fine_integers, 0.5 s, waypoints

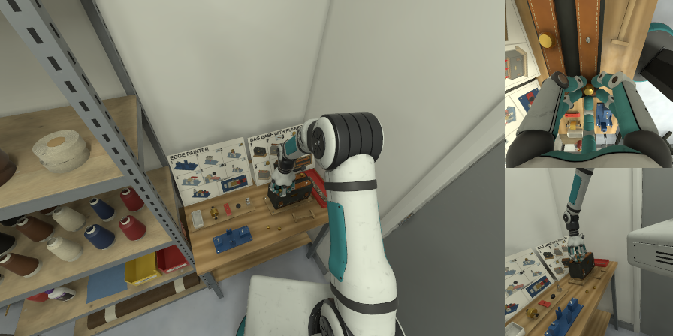R 594 125 167, 0 0 -100, -90 44 0, 25, tips 0 -20 147, 20 -6 146, 12 16 146, -12 16 147, -19 -6 146. Base. Camera 21 197 953, 66 8 -75, 12 -99 0
59427,12528,16703,-16661,26626,-14,2467,0,-2015,14686,1972,-630,14622,1184,1647,14623,-1238,1642,14667,-1893,-647,14611,0,0,0

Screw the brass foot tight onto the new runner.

59445,12580,16682,-21987,22482,8,2447,0,-1869,14686,1943,-633,14618,1145,1582,14630,-1149,1553,14673,-1828,-639,14625,5,-1,-1
